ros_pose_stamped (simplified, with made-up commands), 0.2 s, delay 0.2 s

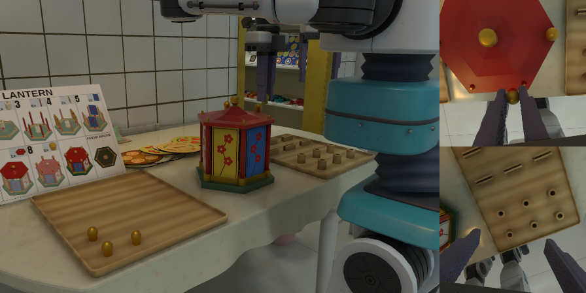R 368 -290 288, 0 0 -100, -56 -83 0, 100. L 372 -18 255, 0 1 -100, 0 -100 -1, 20. Base. Camera -203 745 391, 67 -69 -28, -71 -70 1
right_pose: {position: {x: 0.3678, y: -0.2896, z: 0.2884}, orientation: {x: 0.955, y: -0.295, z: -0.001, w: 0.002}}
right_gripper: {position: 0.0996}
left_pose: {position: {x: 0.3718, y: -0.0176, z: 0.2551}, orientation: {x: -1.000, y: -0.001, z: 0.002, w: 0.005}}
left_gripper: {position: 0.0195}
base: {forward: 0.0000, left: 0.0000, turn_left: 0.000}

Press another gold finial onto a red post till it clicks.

right_pose: {position: {x: 0.3679, y: -0.2891, z: 0.2886}, orientation: {x: 0.955, y: -0.295, z: -0.001, w: 0.001}}
left_pose: {position: {x: 0.3696, y: -0.0381, z: 0.2567}, orientation: {x: -1.000, y: 0.000, z: -0.001, w: 0.000}}
left_gripper: {position: 0.0000}
